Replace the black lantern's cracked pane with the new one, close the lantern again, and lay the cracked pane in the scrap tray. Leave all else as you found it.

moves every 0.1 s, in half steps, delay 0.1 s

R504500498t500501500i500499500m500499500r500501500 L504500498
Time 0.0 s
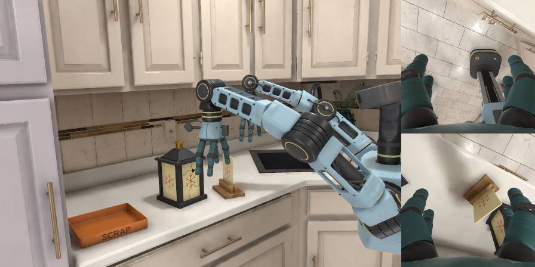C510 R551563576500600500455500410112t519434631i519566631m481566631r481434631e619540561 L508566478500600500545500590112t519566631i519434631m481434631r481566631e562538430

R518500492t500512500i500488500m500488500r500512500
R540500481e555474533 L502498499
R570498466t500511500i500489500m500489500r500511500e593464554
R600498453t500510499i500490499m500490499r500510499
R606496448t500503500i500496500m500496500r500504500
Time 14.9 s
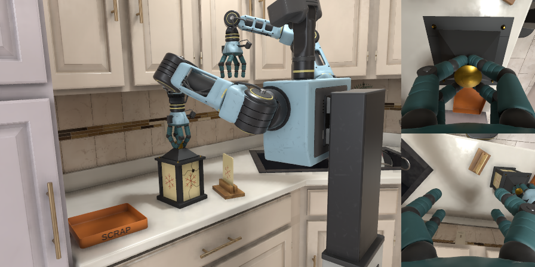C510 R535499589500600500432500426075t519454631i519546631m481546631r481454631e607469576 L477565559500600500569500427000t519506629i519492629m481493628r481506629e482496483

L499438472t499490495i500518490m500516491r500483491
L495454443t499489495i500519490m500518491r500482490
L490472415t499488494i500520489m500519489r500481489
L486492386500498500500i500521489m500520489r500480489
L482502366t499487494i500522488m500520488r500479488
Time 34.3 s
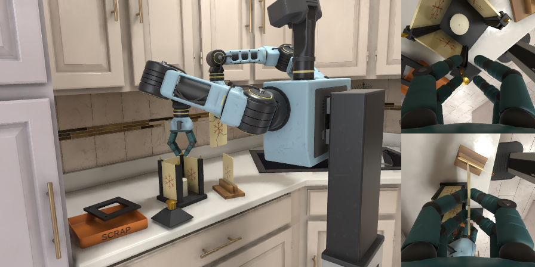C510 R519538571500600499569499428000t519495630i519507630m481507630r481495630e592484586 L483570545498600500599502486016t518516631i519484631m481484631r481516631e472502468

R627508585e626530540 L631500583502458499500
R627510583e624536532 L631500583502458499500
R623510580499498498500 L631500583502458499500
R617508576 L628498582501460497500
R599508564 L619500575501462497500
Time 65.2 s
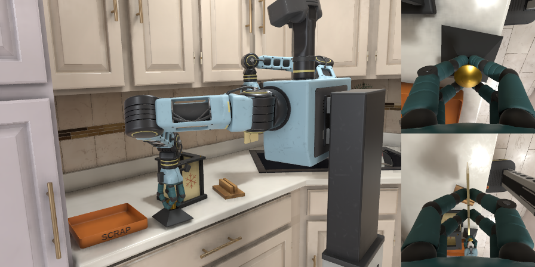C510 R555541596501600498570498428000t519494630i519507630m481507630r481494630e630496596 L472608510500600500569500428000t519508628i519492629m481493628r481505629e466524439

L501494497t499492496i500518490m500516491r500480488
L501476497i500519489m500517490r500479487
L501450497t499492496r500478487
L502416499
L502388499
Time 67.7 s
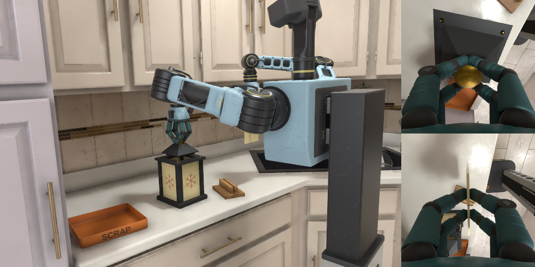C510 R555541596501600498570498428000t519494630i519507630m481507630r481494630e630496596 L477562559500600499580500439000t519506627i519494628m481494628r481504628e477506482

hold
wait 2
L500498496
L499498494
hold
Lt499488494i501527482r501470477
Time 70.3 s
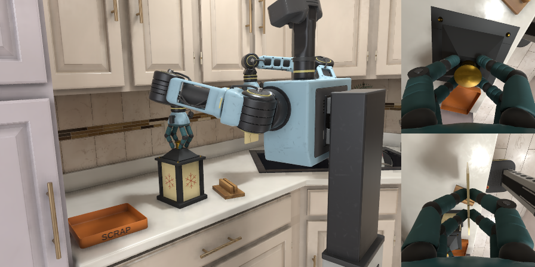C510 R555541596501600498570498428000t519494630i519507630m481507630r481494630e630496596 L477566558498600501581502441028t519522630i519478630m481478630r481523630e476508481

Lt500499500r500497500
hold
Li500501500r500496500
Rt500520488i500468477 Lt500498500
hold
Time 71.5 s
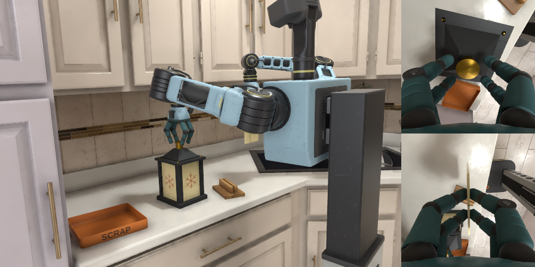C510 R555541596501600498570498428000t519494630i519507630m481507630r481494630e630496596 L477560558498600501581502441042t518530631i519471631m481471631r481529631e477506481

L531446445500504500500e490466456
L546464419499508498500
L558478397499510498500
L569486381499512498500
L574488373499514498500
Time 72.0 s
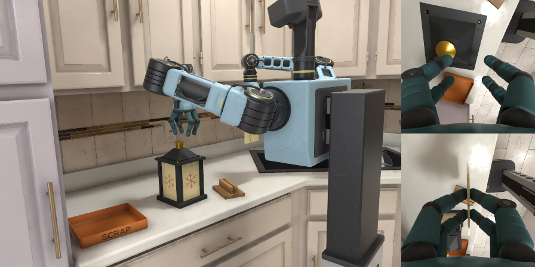C510 R555541596501600498570498428000t519494630i519507630m481507630r481494630e630497596 L485551546498600501579502438044t518531631i519470631m481470631r481531631e474500471

L576490372497514497500
L578490371497514497500e486496410
L577492374497512497500e492494414
L573492380497512497500e496496419
L561494398497510497500e500496433
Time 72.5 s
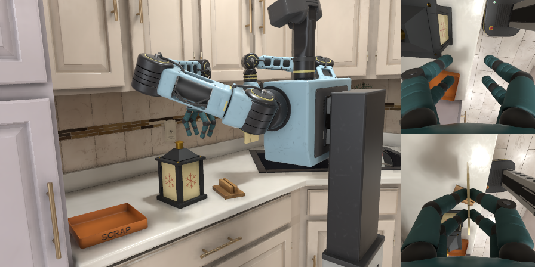C510 R555541596501600498570498428000t519494630i519507630m481507630r481494630e630497596 L499549523498600502573502431045t518531631i519470631m481470631r481531631e471498453

L548494419497508497500e500502450
L530496448e500502470
hold
hold
hold
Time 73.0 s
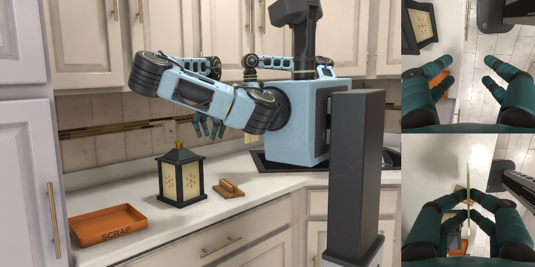C510 R555541596501600498570498428000t519494630i519507630m481507630r481494630e630496596 L507548510499600501570501428045t518531631i519470631m481470631r481531631e471498443

hold
hold
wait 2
L501500497 B500502501
B500509504
B501519509
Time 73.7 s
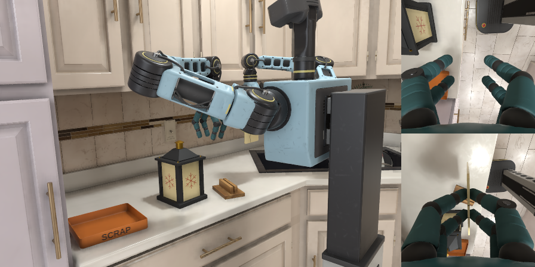C510 R555541596501600498570498428000t519494630i519507630m481507630r481494630e630497596 L507548510500600500570500428045t518531631i519470631m481470631r481531631e471498443

B502530514
R493496488502500499500 B502540518
B502549522
B502556526
B502561528
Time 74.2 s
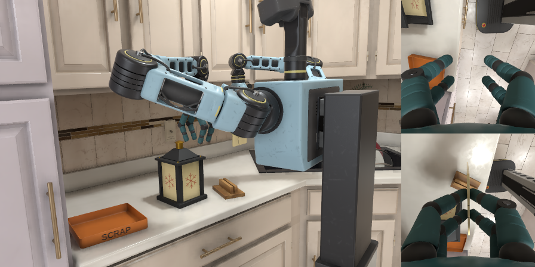C510 R534541580501600499574498433000t519494630i519507630m481507630r481494630e606496582 L491548491500600500574500433045t518531631i519470631m481470631r481531631e458498418

B502565530
R503498497 B502567531
R500498496 B502568532
B502567531
B502564530
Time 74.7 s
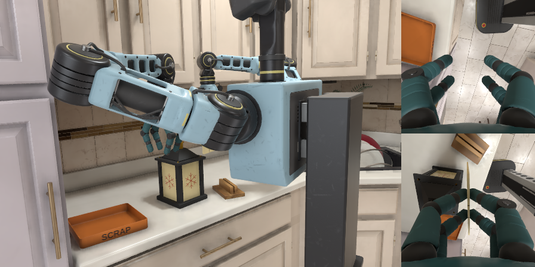C510 R501541549501600499581498441000t519494630i519507630m481507630r481494630e572497559 L468548457500600500581500441045t518531631i519470631m481470631r481531631e442498380

B502559527
B501553524
B501546521
B501537517
B502527513
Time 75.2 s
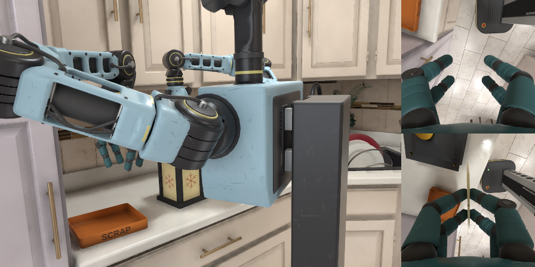C510 R477541522502600499585498448000t519494630i519507630m481507630r481494630e551497542 L452548427500600500585500448045t518531631i519470631m481470631r481531631e435498354

B501516508
hold
hold
hold
hold
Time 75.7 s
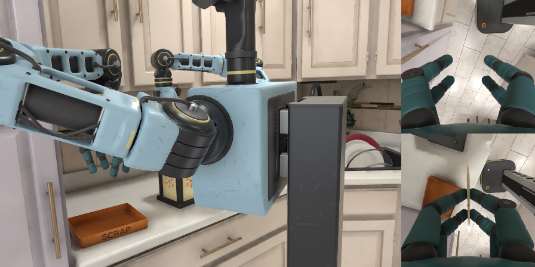C510 R471541515502600499587498450000t519494630i519507630m481507630r481494630e544497535 L448548419500600500587500450045t518531631i519470631m481470631r481531631e432498345

hold
hold
hold
hold
hold
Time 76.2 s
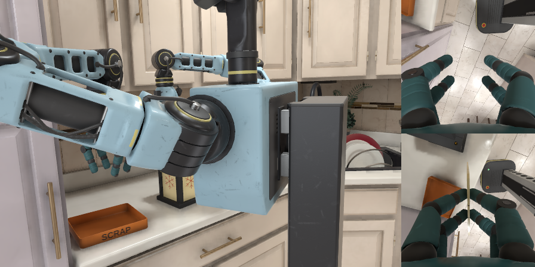C510 R471541515502600499587498450000t519494630i519507630m481507630r481494630e544496535 L449548419500600500587500450045t518531631i519470631m481470631r481531631e432498345

hold
hold
hold
R488508492500492504500
R471520488499484509500
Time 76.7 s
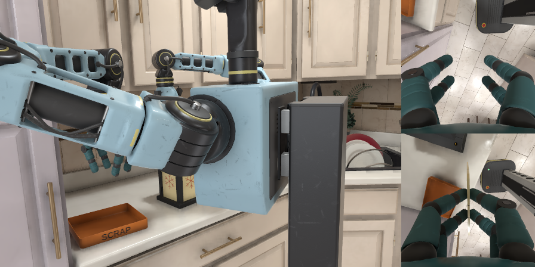C510 R471541515501600499587498450000t519494630i519507630m481507630r481494630e544497535 L449548419500600500587500450045t518531631i519470631m481470631r481531631e432498345

R450536480500472515500
R435546475500464520500
R427554472499458522500
R422556470499454524500
R422558470500454526500
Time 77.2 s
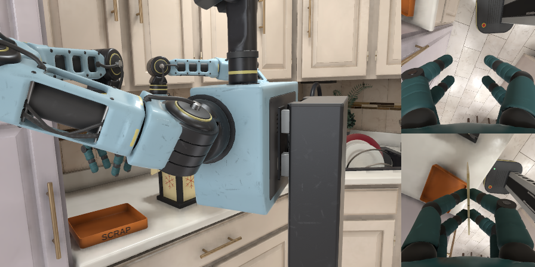C510 R462547512493600498594505466000t519494630i519507630m481507630r481494630e539497536 L449548419500600500587500450045t518531631i519470631m481470631r481531631e432498345

R419558469500454526500
R419560469498454527500
R419560469498454527500
R420560471498454527500
R420558471498454527500e452524494
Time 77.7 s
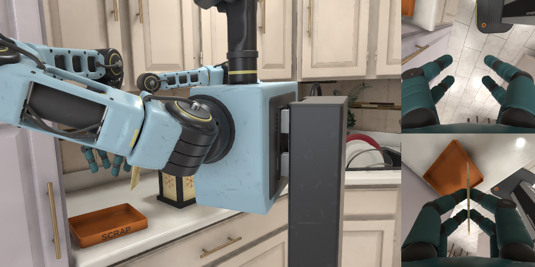C510 R446559506480598493598520495000t519494630i519507630m481507630r481494630e530501535 L449548419500600500587500450045t518531631i519470631m481470631r481531631e432498345

R420558471499454529500
R418558472499454529500
R418558472499454529500
R418558472498454527500
R420558471500454526500
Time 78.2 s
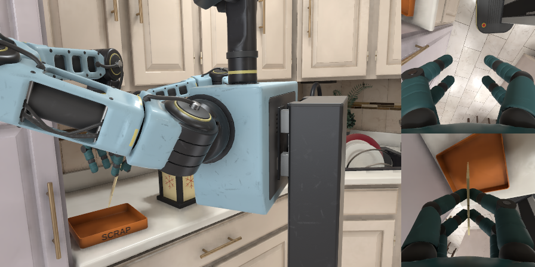C510 R428572500467593483589537527000t519494630i519507630m481507630r481494630e517508533 L449548419500600500587500450045t518531631i519470631m481470631r481531631e432498345

R424556474500458526500
R436548477499464522500
R451536482499472518500
R469522489499482513500
hold
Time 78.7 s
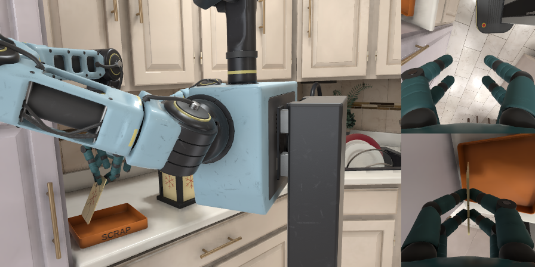C510 R415581496461588472574548547000t519494630i519507630m481507630r481494630e509517530 L449548419500600500587500450045t518531631i519470631m481470631r481531631e433498345

hold
hold
hold
hold
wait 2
R504498500
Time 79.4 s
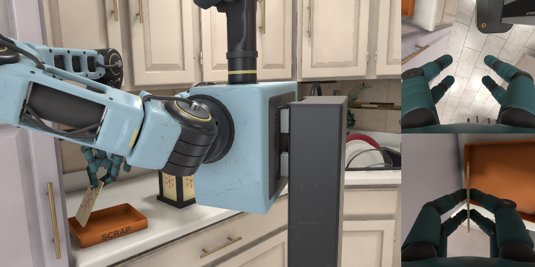C510 R413582495459586471571550549000t519494630i519507630m481507630r481494630e509518530 L449548419500600500587500450045t518531631i519470631m481470631r481531631e433498345

hold
hold
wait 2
R494514496
R485528491
R482546488
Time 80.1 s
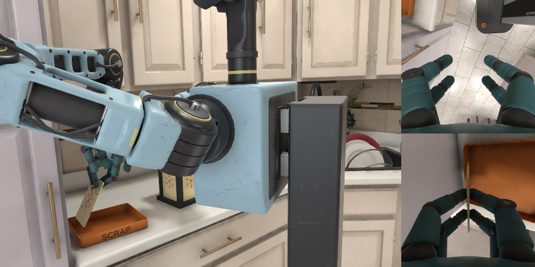C510 R413583495459586471571550549000t519494630i519507630m481507630r481494630e508518530 L449548419500600500587500450045t518531631i519470631m481470631r481531631e432498345

R484554487
R490550491
R495540493t500515492i500474484m500472480r500525484
Rt500505498i500491496m500489495r500509496
Rt500499500i500501500m500501500r500499500
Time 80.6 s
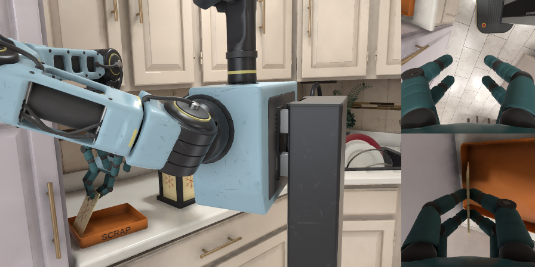C510 R410592494459587471571550549000t519494630i519507630m481507630r481494630e504523528 L449548419500600500587500450045t518531631i519470631m481470631r481531631e433498345

Rt500497500i500503500m500503500r500497500
Rt500495500i500505500m500505500r500496500
Rt500494500i500506500m500506500r500494500
hold
hold
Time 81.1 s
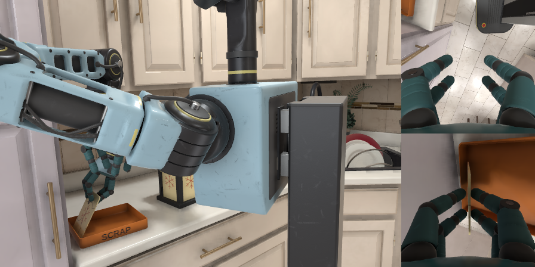C510 R410593494459586471571550549009t519488631i519513631m481513631r481488631e504523528 L449548419500600500587500450045t518531631i519470631m481470631r481531631e433498345

R504502498t500497500i500503500m500503500r500496500
R510510504
R519522509
R523532514
R529536516t500497500i500503500m500503500r500497500
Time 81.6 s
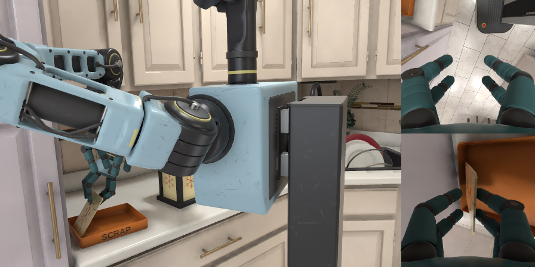C510 R411595494458586471571550549016t519484631i519517631m481517631r481484631e506524528 L449548419500600500587500450045t518531631i519470631m481470631r481531631e433498345

R527540517501500497500
R526540515t500495500i500505500m500505500r500495500
R523542514503500497500
R522542510503500497500
R519540509505500496500
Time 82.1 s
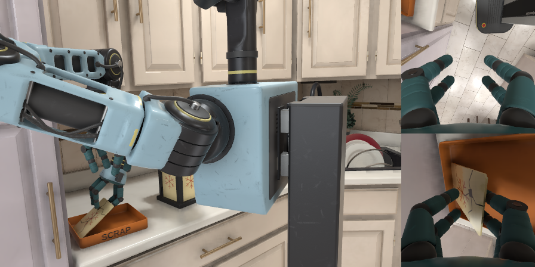C510 R416603498460587472572549549026t519479631i519522631m481522631r481479631e508527530 L449548419500600500587500450045t518531631i519470631m481470631r481531631e433498345

R517538508504500494500e493506494
R517536508506500493500
R517536508505500491500
R517536508507500491500
R517534508507500491500t500499500i500501500m500501500r500499500
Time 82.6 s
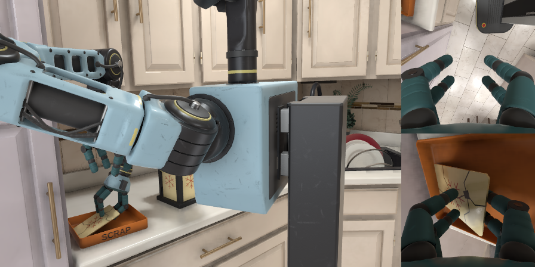C510 R419611500463590475574545551028t519478631i519522631m481522631r481478631e507529529 L449548419500600500587500450045t518531631i519470631m481470631r481531631e432498345

R517526508507500491500
R517516510509500490500r500499500
R517510510508500488500
R517504510510500487500
R517502510510500487500
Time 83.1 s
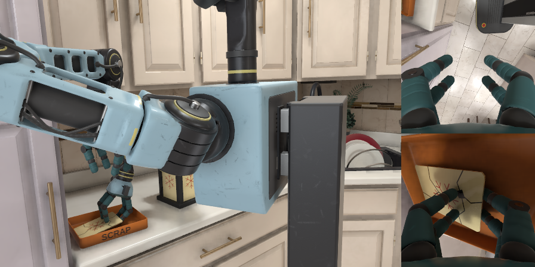C510 R422615502470593479576537553029t519477631i519523631m481523631r481477631e505529528 L449548419500600500587500450045t518531631i519470631m481470631r481531631e432498345

R515500509508500488500
R511500506507500491500
hold
hold
hold
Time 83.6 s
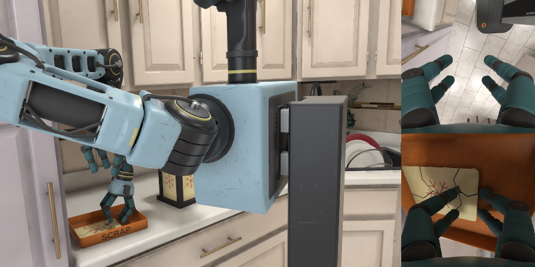C510 R424616503476596483579529554030t519477631i519523631m481523631r481477631e504528527 L449548419500600500587500450045t518531631i519470631m481470631r481531631e432498345

hold
R504476498502500499500
R504454500503500497500t500493500i500506500m500506500r500493500
R504430500t500492500i500507500m500507500r500492500
R504416500502500495500
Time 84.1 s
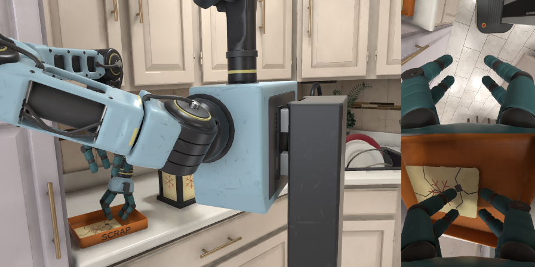C510 R424612503477596484579528555035t519474631i519526631m481526631r481474631e504526527 L449548419500600500587500450045t518531631i519470631m481470631r481531631e432498345

R503400501
R502390504
R502396504
R502414504
R503444501
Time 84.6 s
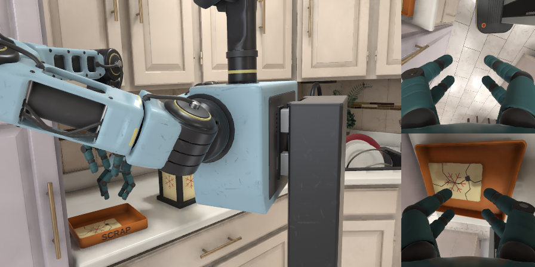C510 R424592504478596485579526555044t519470631i519530631m481530631r481470631e508516530 L449548419500600500587500450045t518531631i519470631m481470631r481531631e432498345

hold
R502488499
hold
hold
hold
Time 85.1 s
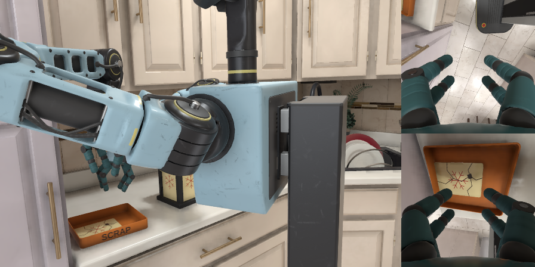C510 R424588504479597485579526555044t519470631i519530631m481530631r481470631e508515530 L449548419500600500587500450045t518531631i519470631m481470631r481531631e432498345

hold
hold
hold
hold
hold
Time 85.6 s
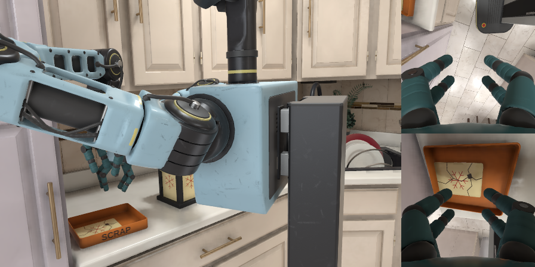C510 R424588504479597485579526555044t519470631i519530631m481530631r481470631e508515530 L449548419500600500587500450045t518531631i519470631m481470631r481531631e432498345

hold
hold
hold
hold
hold
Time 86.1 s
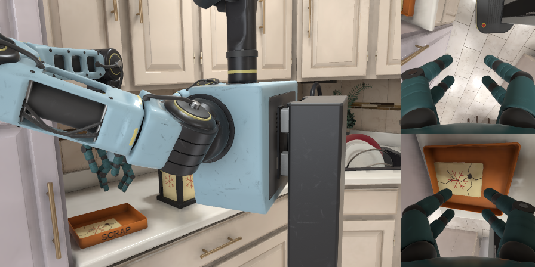C510 R424588504479597485579526555044t519470631i519530631m481530631r481470631e508515530 L449548419500600500587500450045t518531631i519470631m481470631r481531631e432498345

done
